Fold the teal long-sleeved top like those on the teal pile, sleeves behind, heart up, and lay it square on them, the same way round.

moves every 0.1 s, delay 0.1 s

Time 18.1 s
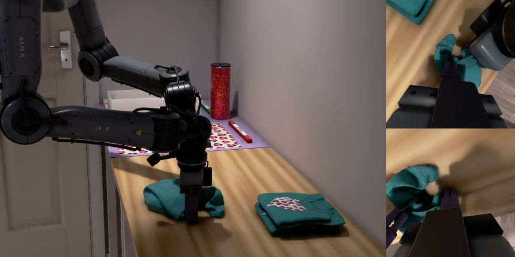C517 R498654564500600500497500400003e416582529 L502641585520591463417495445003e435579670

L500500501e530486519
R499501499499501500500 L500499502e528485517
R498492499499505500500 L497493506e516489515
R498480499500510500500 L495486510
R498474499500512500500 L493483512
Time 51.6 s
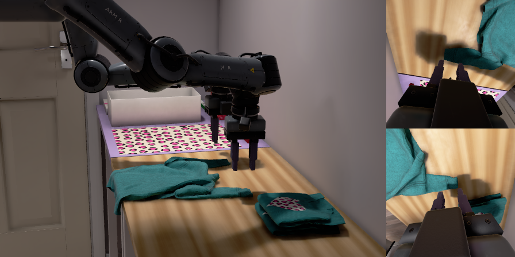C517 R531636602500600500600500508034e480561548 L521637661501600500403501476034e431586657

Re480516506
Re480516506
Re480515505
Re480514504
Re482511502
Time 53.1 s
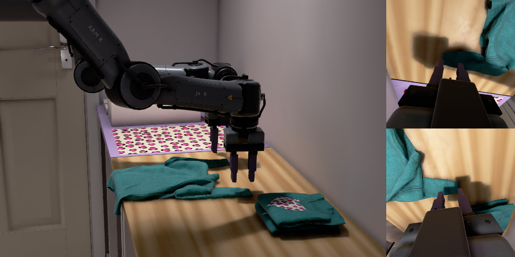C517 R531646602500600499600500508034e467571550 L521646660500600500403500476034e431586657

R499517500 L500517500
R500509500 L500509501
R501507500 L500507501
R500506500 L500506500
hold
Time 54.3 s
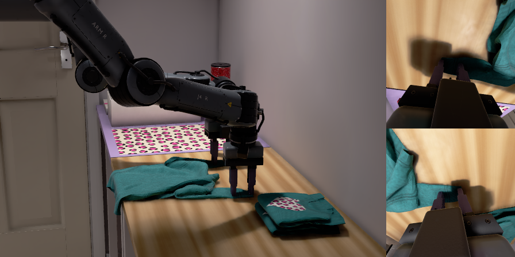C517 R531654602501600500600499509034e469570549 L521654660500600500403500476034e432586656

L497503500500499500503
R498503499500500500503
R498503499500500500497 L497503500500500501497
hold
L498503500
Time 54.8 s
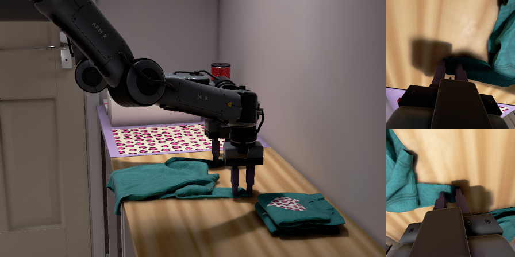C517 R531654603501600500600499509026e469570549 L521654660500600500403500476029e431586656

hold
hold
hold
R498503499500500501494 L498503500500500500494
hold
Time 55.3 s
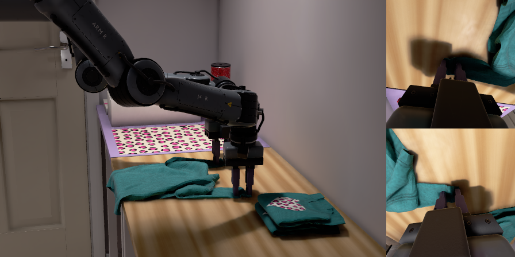C517 R531654603501600500600499509018e469570549 L521654660500600500403500476018e432586656

hold
L497503499500500501500
R498503499500500500495 L497503499500500501496
hold
L498503500
hold
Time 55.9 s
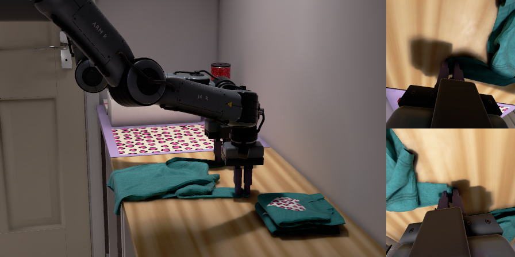C517 R531654603501600500600499509013e469570549 L521654660500600500403500476014e431586656

R498503499499500500496 L498503500500500501495
hold
hold
hold
R498503499500500501497 L497503500500500500497
hold
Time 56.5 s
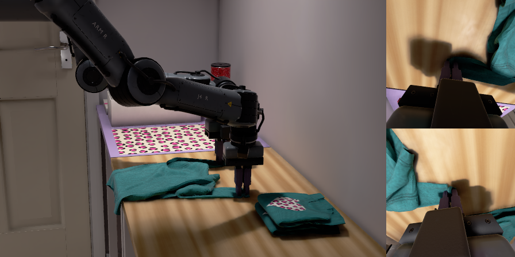C517 R531654603501600500600499509009e469570549 L521654660500600500403500476008e432586656

R498503499500500500503 L497503500500500500504
hold
R498503498500501500495 L498503500500500501495
hold
R498503499500500501500
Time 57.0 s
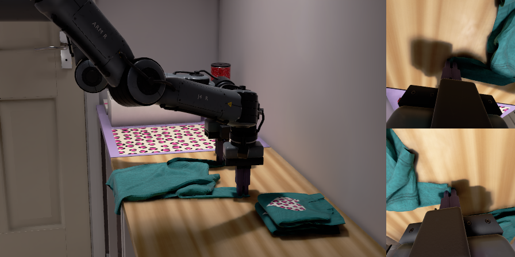C517 R531654603501600500600499509005e469570549 L521654660500600500403500476006e431586656

hold
hold
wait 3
R498502498 L498502500
R500495498 L500496499
R503488497 L503488499
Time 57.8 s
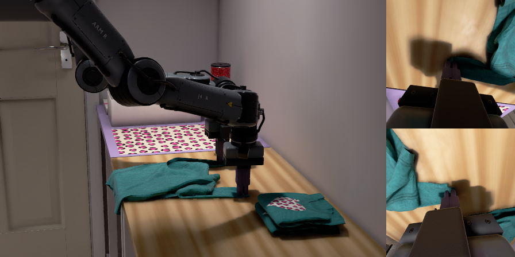C517 R531654603500600500600499509003e469570549 L521654660500600500403500476004e432586656

R507482498 L506483500
R508481499 L507482501
R507481499 L506483500
R506482498 L505484499
R506482498 L506483499
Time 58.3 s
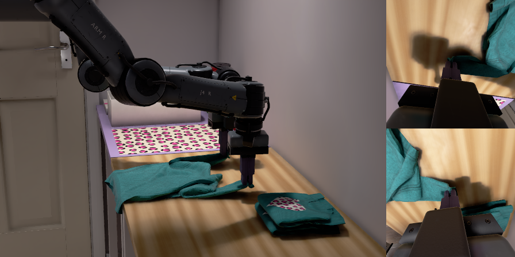C517 R534645601500600500600500509003e470569549 L524646660500600500403500476004e434585657

R506483497500501500500 L505484501500499500500
R504489491500504500500 L500489506500494500500
R501496485500508500500 L494495511500489500500
R499499481500510500500 L490498514500487500500
R499500481500510500500 L491498515500487500500
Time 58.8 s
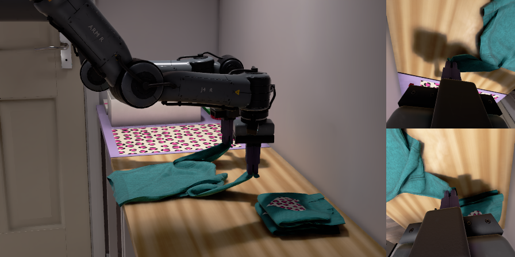C517 R536638597501600500600499502003e468570550 L524639662500600500405500468004e434585658

R501499481499510500500 L492498515500487501500
R501499481499511500500 L492498515500487501500
R501499482500511500500 L491497515500487500500
R499499482500510500500 L490498514500487500500
R497500481500512500500 L489500514501486500500
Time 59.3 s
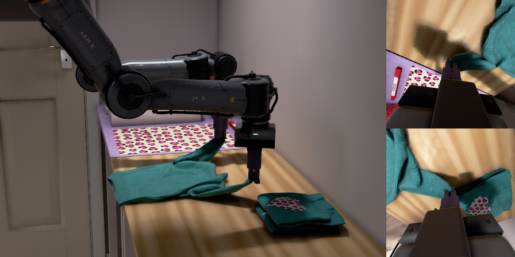C517 R536637587501600500598499482003e463574546 L520637671500600499416499445004e431586659

R494503481500514500500 L487502515501486500500
R492504481500514500500 L485503514500486500500
R492503481500514500500 L485503514500486500500
R493503480500514500500 L485503514500486500500
R493503481500514500500 L485503514500486500500
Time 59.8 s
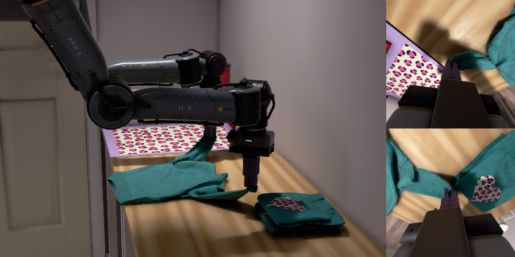C517 R533638576501600500591499458003e455579544 L512638679500600500434500425004e425587661

R493503481500514500500 L485503514500486500500
R492503481500514500500 L485503513500486500500
R490504483500514500500 L484504511500486501500
R488505484499514500500 L483505509501486501500
R487506484499513500500 L481506509501486500500
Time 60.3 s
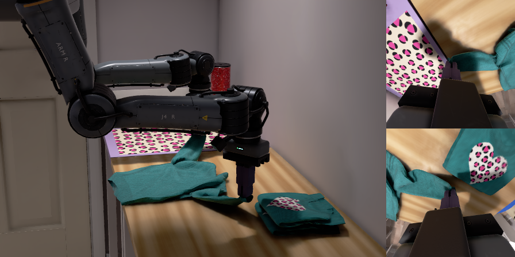C517 R528640566501600500576500436003e447583541 L504640686500600499456499410004e419587661

R487506484500513500500 L481506509500486500500
R487506484500514500500 L481506508500487500500
R487506485500514500500 L482505508500487500500
R485506486500514500500 L481506507500486500500
R484506487500514500500 L480506505500486500500
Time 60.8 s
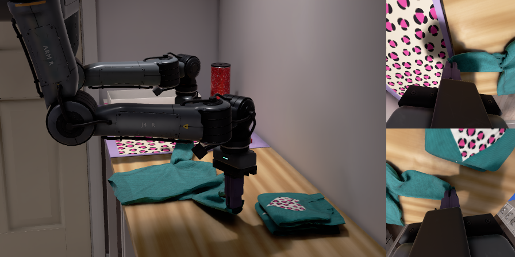C517 R521643558501600500557499418003e437585538 L494643691500600500481500402004e411587659

R484506487500513500500 L479506504500487500500
R485505487500512500500 L481505504500487500500
R490503492500508500500 L488503503
L496501501501498501500
hold
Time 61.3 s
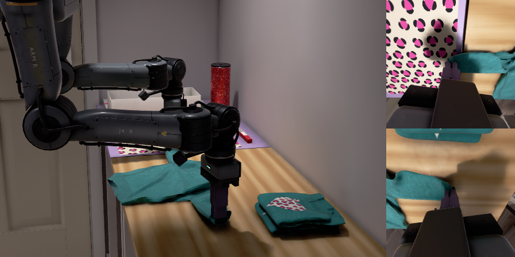C517 R513646551501600500537500407003e427587536 L484646693500600500503500400004e405587654

L501500500500500500500
hold
hold
hold
hold
hold
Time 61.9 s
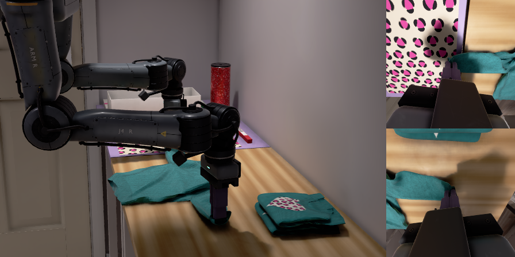C517 R513646551501600500537499407003e427587536 L484646694499600500503500400004e405587655

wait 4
R494500497500505500500 L493500499500495500500
R488500494500510500500 L486500498500490500500
R484501492500511500500 L482500497500488500500e489499497
R485500492500511500500 L483500498500488500500
R486500492500511500500 L485500498500489500500
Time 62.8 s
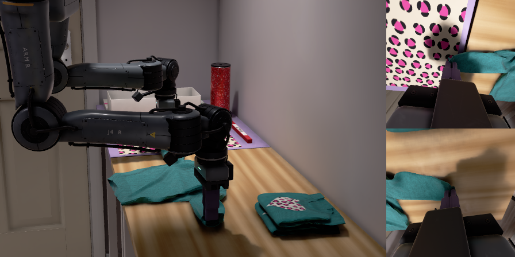C517 R508646549501600500525500403003e423587535 L478645693500600500517500402004e401586654

R485500493500511500500 L484500497500489500500
R485501495500511500500 L485500496500489500500
R486501498500511500500 L486501495500489501500
R487501499500511500500 L488501495500489500500
R486501499500511500500 L487502495500489500500
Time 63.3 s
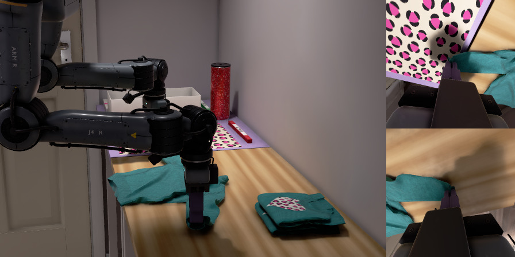C517 R499646546501600500501500400003e412587535 L469646691500600500540500408004e394584650

R486501499500511500500 L487502494500489500500
R487501500500510500500 L488501495500490500500
R492501500500506500500 L493500497500494500500
L498500499
hold
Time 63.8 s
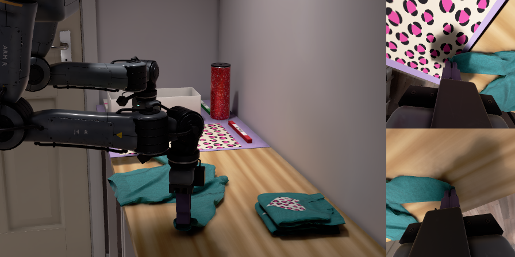C517 R494647546501600500488500401003e406586533 L464646689500600500552500414004e391583647

hold
hold
hold
R499499497500502500500 L498500501500498500500
R497499493500503500500 L495499502500497500500
R495500492500503500500 L493499503500497500500
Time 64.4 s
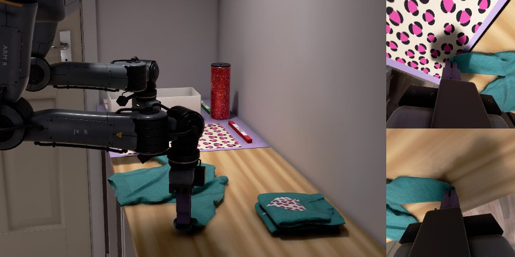C517 R494646545501600500486500401003e406586533 L464646689500600500553500415004e391583647

R495500492500503500500 L493499503500497500500
R496499492500503500500 L494499503500497500500
R496499492500503500500 L494500503500498500500
R496499493500503500500 L494500503500497501500
R496499493 L494499503
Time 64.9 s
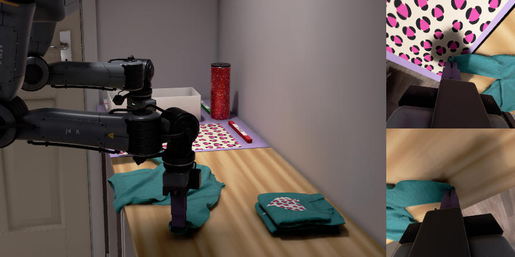C517 R491646541501600500481500402003e403586534 L460646691500600500557500418004e390582644

R497500496500502501500 L496499503500499500500
hold
R501500499500500500500 L501500499
hold
hold
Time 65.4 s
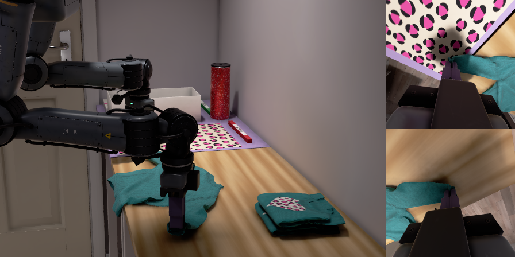C517 R490646539500600500479500402003e402585535 L459645691500600500558500419004e389582644

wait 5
R501500500 L501500500
R505500500500498500500 L505501500500502500500
R510501499500495500500 L509501500500505500500
R513502498500494500500 L512501499500506500500
R513502498500494500500 L511502499500506500500
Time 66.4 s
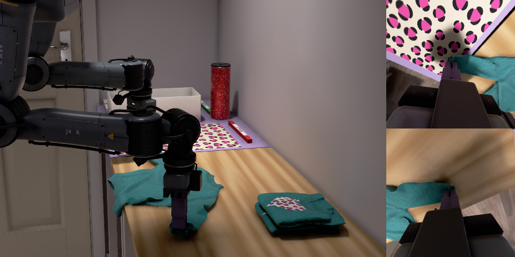C517 R492646539500600500483500401003e404586536 L461646691500600500555500417004e390583645

R512502498500493500500 L511502500500506500500
R512501498500493500500 L511501500500506500500
R512501498500494499500 L511501499500506500500
R512502499500494499500 L511502499500507499500
R511502498500494500500 L511502499500507499500
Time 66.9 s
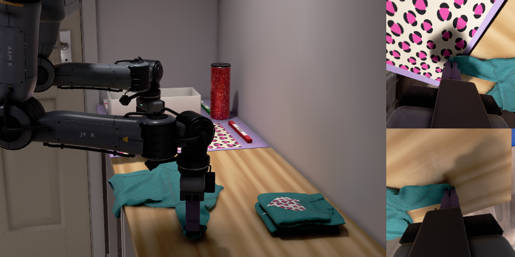C517 R499647538500600500495500400003e411587535 L467647691499600500545500411004e393584649

R512501498500494500500 L512501499500506500500
R512501498500494500500 L511500499500505500500
R512501497500495500500 L511500498500505500500
R512500496500496500500 L512501495500505500500
R512500496499496500500 L512501496500505500500
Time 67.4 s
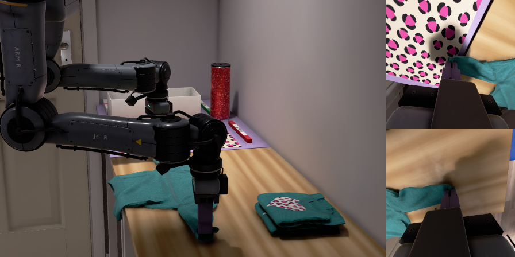C517 R506648537500600500506500400003e418587535 L473647690500600500535500406004e397585651

R512500497499495500500 L512500497500504500500
R511501497500495500500 L512500496500504500500
R512500497500495500500 L512500496500505500500
R511500497500495500500 L511500496500505500500
R512500496500495500500 L512500497500505500500
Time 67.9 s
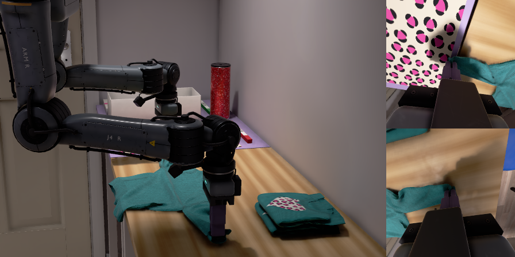C517 R512648535500600500515500401003e425587533 L480647688500600500526500404004e401586654

R511501496500496500500 L512501497500504500500
R512500496500496500500 L512501496500504500500
R511500497500496500500 L511500496500504500500
R507500498 L507500498500503499500
L502500500
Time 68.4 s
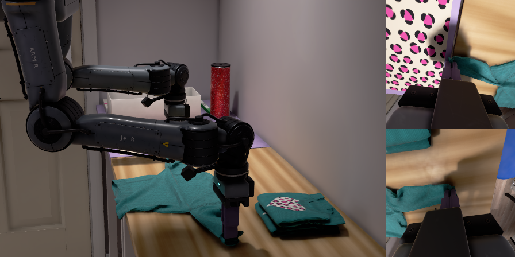C517 R518648533500600500523500403003e432587532 L486648685499600500518500402004e405587656

R499500500500499500500
hold
hold
R508500501500497500500 L507500501500503501500
R515500503500494500500 L514500503500506501500
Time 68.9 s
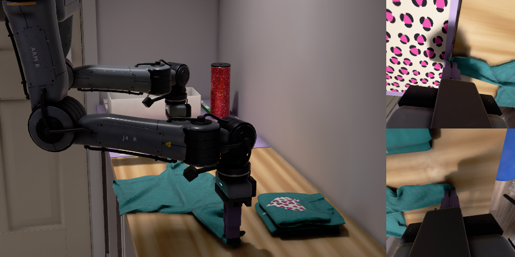C517 R519648533500600500524500403003e432587532 L487648685500600500517500402004e406587655

R519500503500493499500 L518500504500507500500
R515500503500494500500 L515500503500506499500
R502500500500498500500 L502501500500502500500
R492500498500502500500 L491500498500498500500
R485501497500504500500 L485500497500496500500
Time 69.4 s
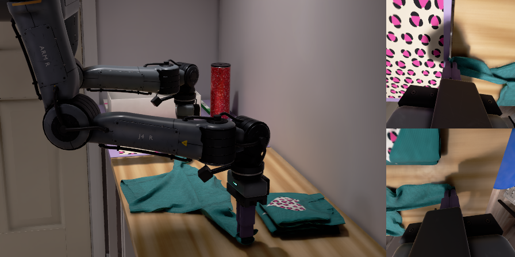C517 R526648534501600500533500406003e439585531 L493648686500600500508500400004e411587657

R486499497500505500500 L486501496500495500500
R487499497500505500500 L488500496500495500500
R487500497500505500500 L487500497500496500500
R486500497500504500500 L486500497500496500500
R486500497500505500500 L486500496500495500500
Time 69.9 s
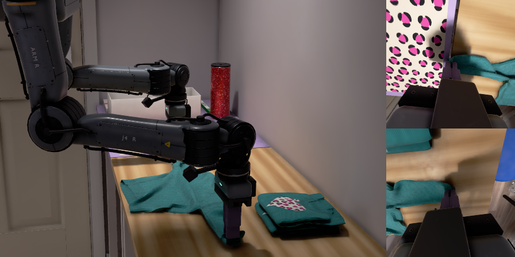C517 R518648532500600500524500403003e431587532 L486648685500600500517500401004e404587655

R486500497500508500500 L486500495500492500500
R484501498500511500500 L484501495500489500500
R483501498500513500500 L483501494500487500500
R483501498500513500500 L484501494500487501500
R483501498500513500500 L485501494500487501500
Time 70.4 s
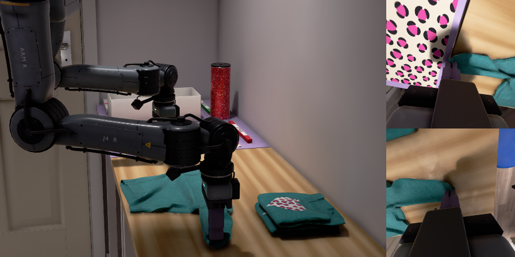C517 R510648531501600500508500400003e422587534 L477648682500600500534500406004e397585652

R483501499500513501500 L484501495500487500500
R483502500500513501500 L484502493500487500500
R483503501500513500500 L485503491500487500500
R483504502500513500500 L486504491500487500500
R483505502500513500500 L485505490500486500500
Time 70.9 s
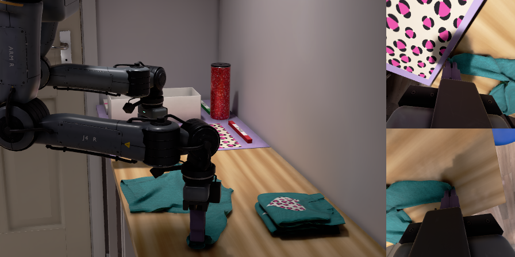C517 R500649531500600500483500402003e412587534 L469649679500600500556500417004e390583648

R483505502500513500500 L486504491500487500500e497497484
R484504502500512500500 L487504491500488500500
R491502502500508500500 L492502495500492500500
L497501499
hold
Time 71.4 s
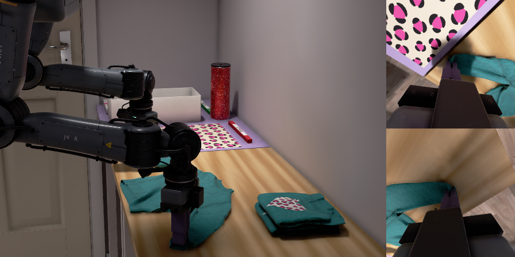C517 R492651532500600500462500408003e403586533 L461651674500600500572500431004e388581639

L501500500
hold
hold
R500500500500500500521 L500500500500500500521
hold
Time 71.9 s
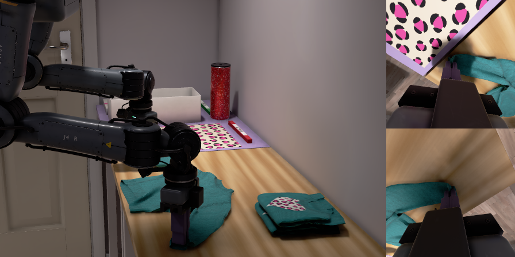C517 R492651532500600500462500408003e403586533 L461651674500600500573500431004e388581639

hold
hold
hold
hold
R500498500500500500503 L500498500500500500503
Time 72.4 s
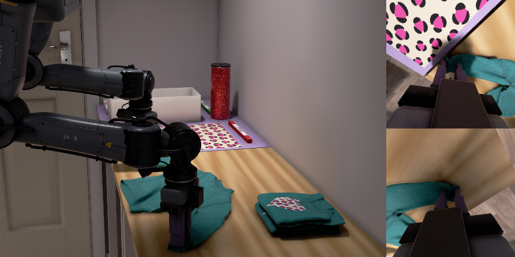C517 R492651532500600500462500408024e403586533 L461651674500600500573500431025e388581639

R500490500 L501489500
R499481500500500500503 L501481501500500500503
R499478501e500500515 L500478502
R498478503500499500500e500499515 L499478497500501500500
R492479512500494500500e493497511 L497479483500506500500
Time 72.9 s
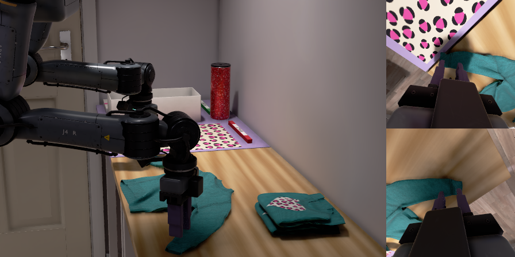C517 R492645532500600500462500408030e403586538 L462644675500600500573500431031e383581655

R484481522500489500500e485496508 L495481472499511500500
R480483526500487500500e482495506 L493482467499513501500
R481482526500487500503e483495506 L494482467500513500500
R482482526500487500500e484494506 L495481467500513500500
R480483526500487501500 L495481466499513500503
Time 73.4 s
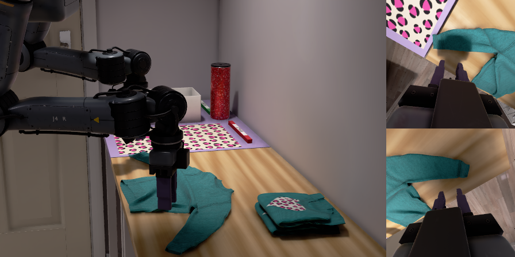C517 R483633545501600500482500402030e394583543 L459633659500600501557501418031e382574687

R481482526500487501500 L496481467499514500500
R481482526500487500500 L496481466499514500500
R481482525500487500500 L496481466499513500500
R481482525500487500500 L495481466499513500500
R481482526501487500500 L496481466499513500500
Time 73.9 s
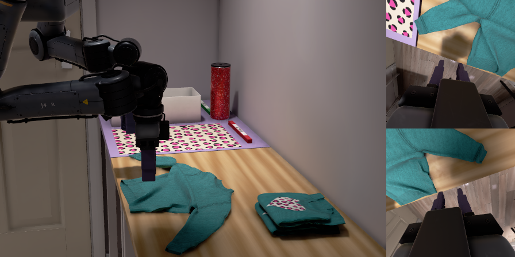C517 R473623558501600499505499400033e388580543 L455623643499600501537501407034e393571700

R483484523501488501500 L497483469499512499500
R490491514 L499490481499507499500
R497498505500498500500
R500500500
hold
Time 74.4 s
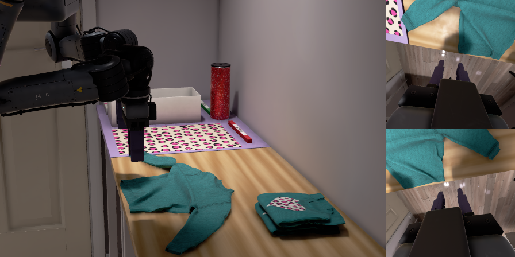C517 R467617567501600500521500402033e385579544 L453617631500600500521500402034e402573701

L501499500
hold
R500508503 L502508497
R499521507 L503521492
R499529509 L504529488
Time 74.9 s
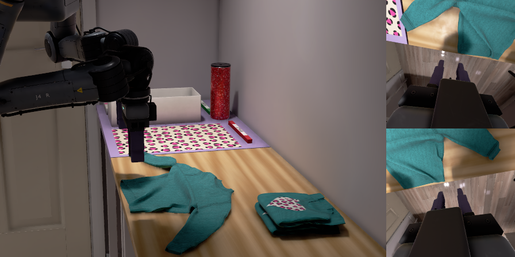C517 R467618568501600500521500402033e385579543 L454618630500600500521500402034e402573700

R499530510 L504530488
R499530511 L505530489
R500530511500500500497 L505530489500501500497
R499530511 L504530489
R499530511 L504529489
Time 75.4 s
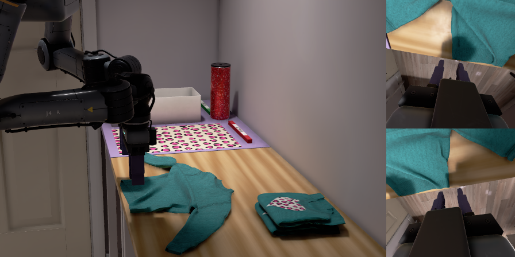C517 R467635573501600499521499402033e392582529 L456635624499600500521500402034e398578690

R499530511 L504529489
R499530511501500500500 L505530489
R499524507 L503524492
R499515502 L501515496
R500510501 L500510500
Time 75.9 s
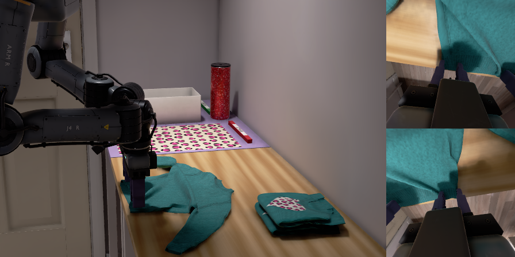C517 R466652578501600499521499402030e406585517 L458651618499600500521500402031e393582676

R500509501 L500508500
R500506500 L500506500
hold
hold
R499504500500500500495 L499502501500500500492
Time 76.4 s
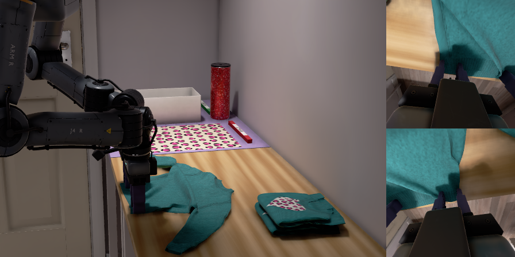C517 R466654579500600500521500402030e407584516 L458654618500600500520500402031e392582674

R499504500500500500492
hold
hold
R499504499499500500503 L500502501500500500504
hold
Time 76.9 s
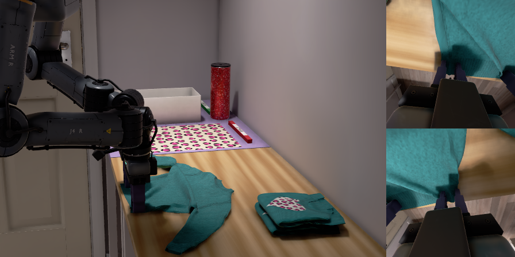C517 R466654579500600501521501402023e407585516 L458654618500600500520500402023e392582674

hold
R499504499500500500492 L499502500500500501496
hold
hold
hold
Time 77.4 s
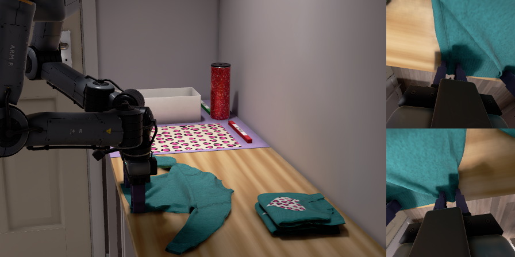C517 R466654579500600501521500402025e407585516 L458654618499600499521500402020e391582673

hold
L499502501500500500496
R499504499499500500497
R499504499499500500497
hold
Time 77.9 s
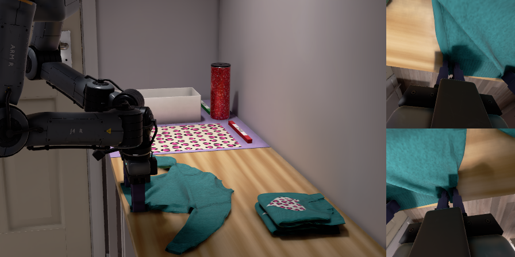C517 R466654579501600500521500402015e407585516 L458654618500600499521499402015e391582673

R499504499500500500495 L499502500501500500495
hold
hold
L499502501500500500496
R499504498499500500496
